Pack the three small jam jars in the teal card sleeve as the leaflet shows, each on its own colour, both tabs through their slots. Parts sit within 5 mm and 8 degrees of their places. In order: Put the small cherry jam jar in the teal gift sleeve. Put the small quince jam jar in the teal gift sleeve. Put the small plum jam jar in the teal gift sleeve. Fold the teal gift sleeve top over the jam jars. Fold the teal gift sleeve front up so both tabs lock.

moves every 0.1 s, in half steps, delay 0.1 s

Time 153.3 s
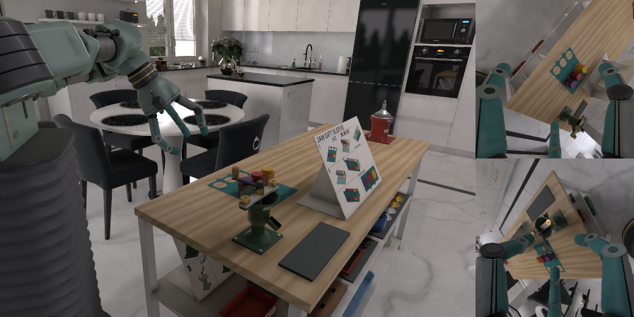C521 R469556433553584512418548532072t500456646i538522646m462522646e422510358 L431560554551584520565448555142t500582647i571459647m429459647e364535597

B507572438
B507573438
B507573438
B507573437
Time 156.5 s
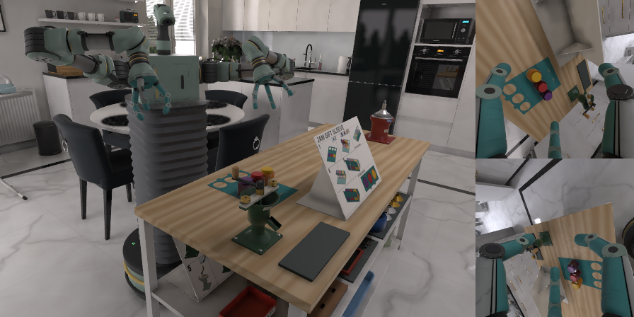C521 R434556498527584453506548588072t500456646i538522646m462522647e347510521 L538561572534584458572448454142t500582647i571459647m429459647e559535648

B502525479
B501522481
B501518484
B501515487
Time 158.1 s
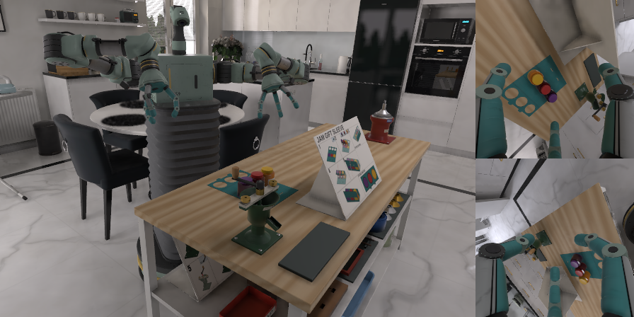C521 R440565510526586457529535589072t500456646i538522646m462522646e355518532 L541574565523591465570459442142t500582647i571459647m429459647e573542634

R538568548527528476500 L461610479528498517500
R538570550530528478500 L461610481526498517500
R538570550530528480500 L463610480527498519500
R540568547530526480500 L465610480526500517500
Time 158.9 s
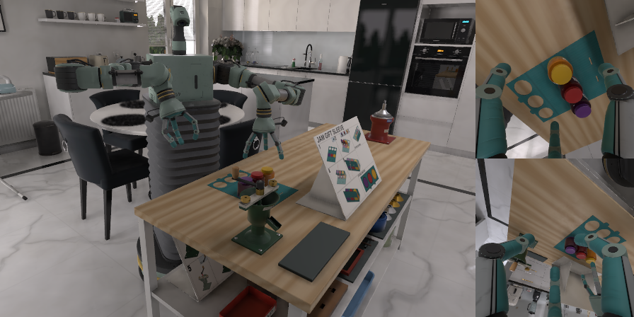C521 R454590526537590477562494578072t500456646i538522646m462522647e363537526 L529612558504600496576494435142t500582647i571459647m429459647e565561619

R540568547532528484500 L496530500
R540572547532528486500 L498510502
R540580545532528486500
R536592544531526488500
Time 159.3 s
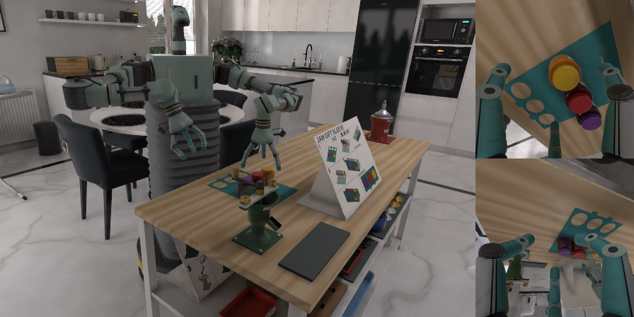C521 R462603535543590489573473563072t500456646i538522646m462522647e368551526 L528621557502600499576498435142t500582647i571459647m429459647e563566618

R529602537527522491500e516590518
R522604530519516494500
R512590519512510497500
R505566511506504497500
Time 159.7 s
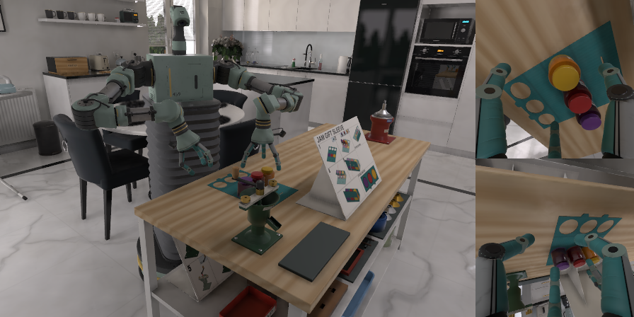C521 R468621542547588498579459546072t500456646i538522646m462522647e371568528 L528620557502600499576498435142t500582647i571459647m429459647e563566618

R500536504
hold
hold
hold
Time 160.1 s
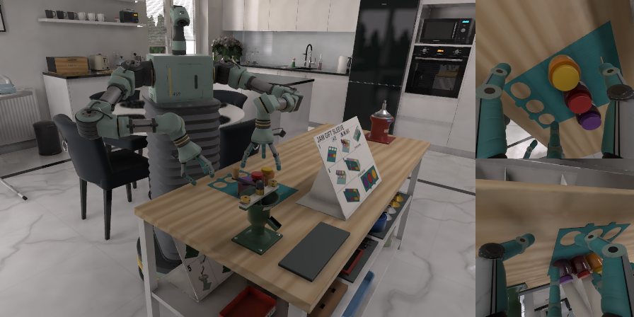C521 R469630543548588499579457543072t500456646i538522646m462522647e371575531 L528620557502600499576498435142t500582647i571459647m429459647e563566618

Rt500501500
Rt500512503i496498503m504498503
Rt500533504i490496506m509494507
Rt500553497i481493508m518488508
Rt500564482i480493506m519488506
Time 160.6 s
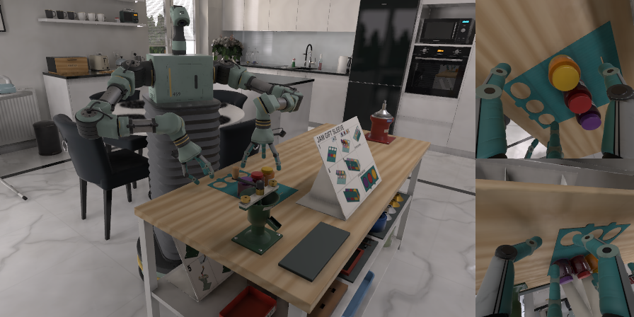C521 R469630543548588499579457543053t500476651i533520651m466520652e371575531 L528620557502600499576498435142t500582647i571459647m429459647e563566619

Rt500547480i483493503
Rt500526484m508495500
Ri496498500m507496499
Rt500498501i497498497m506497496
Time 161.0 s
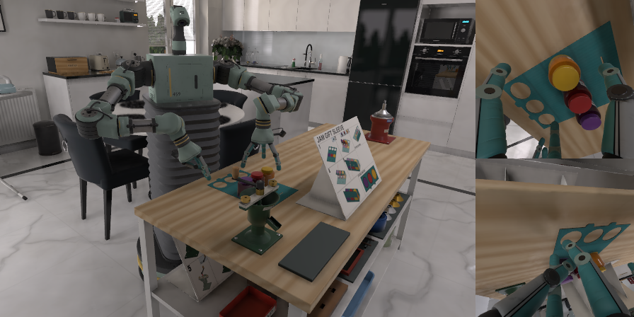C521 R469630543548588499579457543033t500532631i515514656m482510656e371575531 L528620557502600499576498435142t500582647i571459647m429459647e563566618

Rt500489508i496495485m507496485
Rt500478512i498495467m502499467
Rt500471514i502497459m498502459
Rt500481508i507502468m492505469
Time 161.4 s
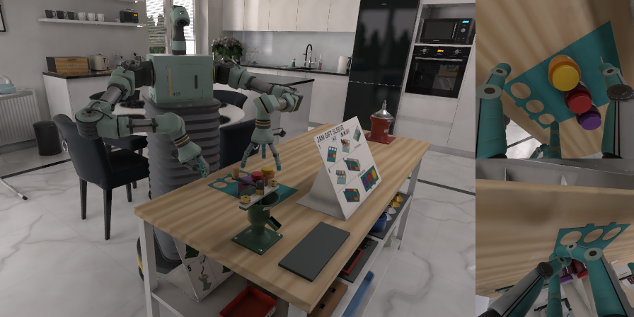C521 R469630543548588499579457543015t500520638i512505628m488504628e371575531 L528620557502600499576498435142t500582647i571459647m429459647e563566618

Rt500485507i504504481m496505481
Rt500491504i503503496
Rt500495501i502502498m498502498
Ri501501498m499501499 L498500502
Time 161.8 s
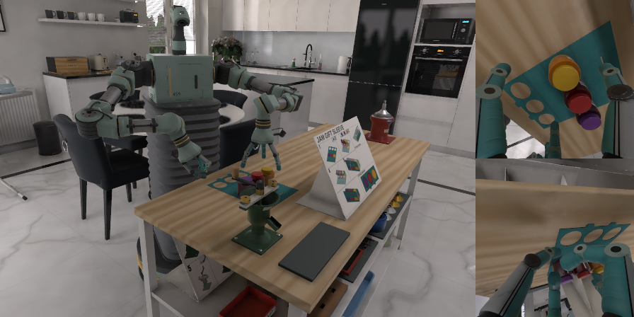C521 R469630543548588499579457543009t500501647i516509610m484509609e371575531 L528620557502600499576498435142t500582647i571459647m429459647e563566618

Rt500499500 L500516502
R498500502 L500536502
R500512504 L500560502
R502526504 L500574502
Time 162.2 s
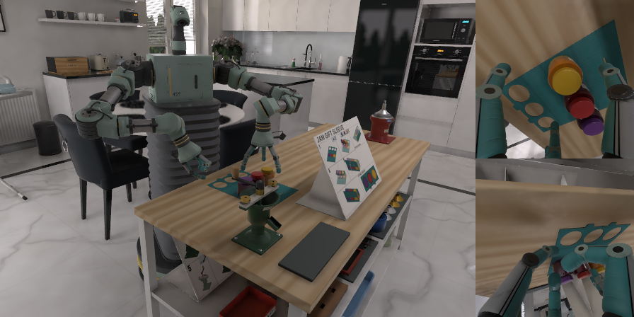C521 R469631543548588499579457543010t500500647i516510608m483510608e371575531 L528626557502600499576498435142t500582647i571459647m429459647e562569619

R503536506 L500572502
R503540508 L500560502
R503538508498500500500 L500546502
R503532508 L500534502e494512501
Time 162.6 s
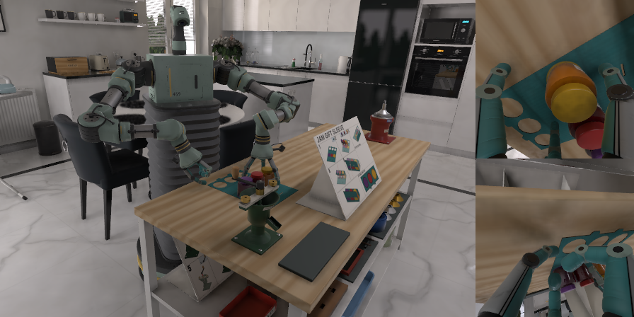C521 R470637543548588499579457543010t500500647i516510608m483510608e372578532 L528638557502600499576498435142t500582647i571459647m429459647e560575620

R507518511 L498520502e498504498
R512506517e518504500
R515502520
R517500520t500497502
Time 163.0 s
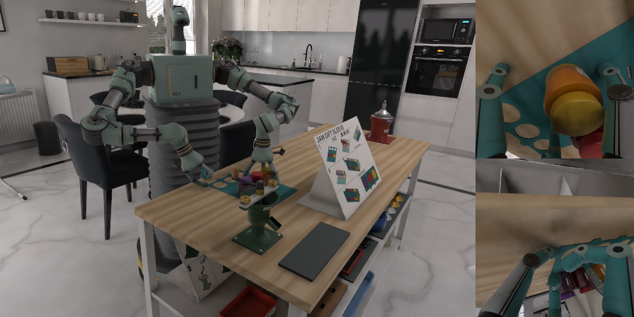C521 R471640546548588498579457543011t500502645i516510608m483510608e375581533 L528640557501600498576498435142t500582647i572459646m429458646e560576621

Rt500497502 Lm501502501
R510504515
R508502513 L499510504i498501501
R507498511 Lm499502500
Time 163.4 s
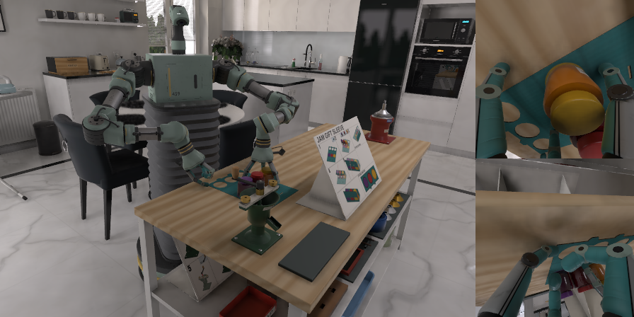C521 R472639546548588498579458543010t500499647i516510608m483510608e376581533 L528640557500600498576499435142t500583646i572459646m430458647e560576621

R507494511
R507492509t500502500 Li497501501
R505492509
Rt500505498
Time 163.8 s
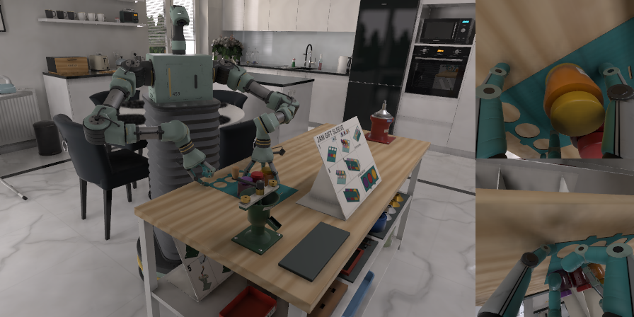C521 R472639547548588498580458543013t500496649i516510608m483510608e376581533 L528640557500600498576499435142t500583646i572458646m429458646e560576621

Lt500499501
Li497502502m499503501
Rt500507496
Rt500508496 Lt500498500
R505496505t500509495
R505492505t500510495
Rt500511494
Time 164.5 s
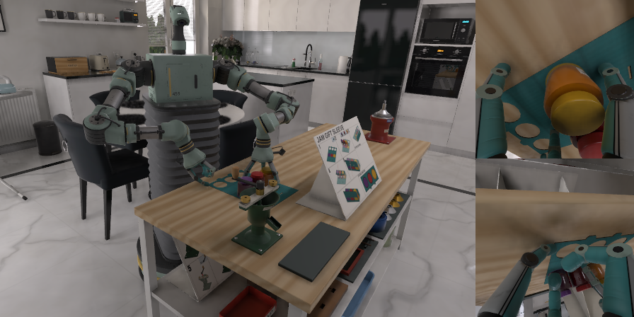C521 R473638547547588498580458543013t500495649i516510608m483510608e376580533 L528640557500600498576499435142t500582646i571459647m429459647e560576621

Rt500512494
Rt500512493 Li497502501
Rt500512493
Rt500512492
